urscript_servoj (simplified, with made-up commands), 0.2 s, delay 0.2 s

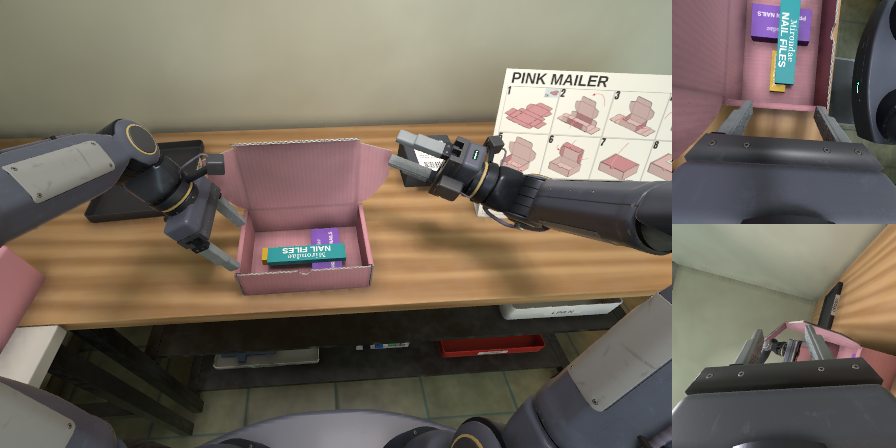R joints 12 18 -4 109 90 78 -62, 496 -137 210, 42 89 16, 34 1 -94, 59. L joints -17 12 -17 101 11 67 -93, 419 157 82, 1 -45 -89, -100 -2 0, 89. Torso joints 329. Base. Camera 49 -5 540, 66 -3 -75, -5 -100 0
right: servoj([0.2040, 0.3108, -0.0752, 1.9026, 1.5644, 1.3591, -1.0900])
right: rq_move(117)
left: servoj([-0.2913, 0.2131, -0.2904, 1.7686, 0.1980, 1.1612, -1.6215])
left: rq_move(48)
set_torso([0.329])
set_base([0.000, 0.000, 0.0000])

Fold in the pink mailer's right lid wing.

right: servoj([0.2304, 0.3362, -0.0806, 1.8808, 1.5660, 1.4169, -1.1553])
left: servoj([-0.2930, 0.2196, -0.2927, 1.7881, 0.1808, 1.1387, -1.6249])
left: rq_move(47)
set_base([0.000, 0.000, -0.0003])
